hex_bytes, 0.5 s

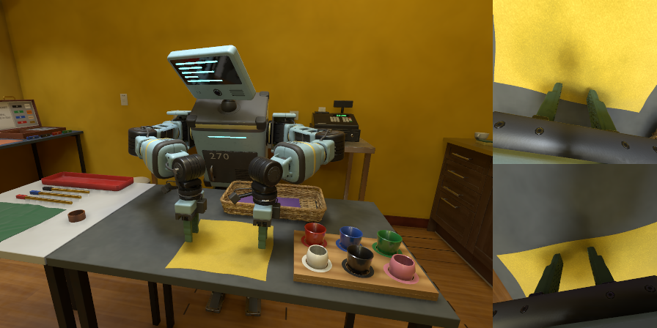R -160 408 661, -1 100 1, 16 0 99, 40. L 53 406 629, 0 100 0, 16 0 99, 40. Base. Camera 435, 0 27 96, 100 -1 0

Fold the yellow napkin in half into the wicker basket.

7FF8188DC800800800A327F97EE8E6800800800A2B800800800
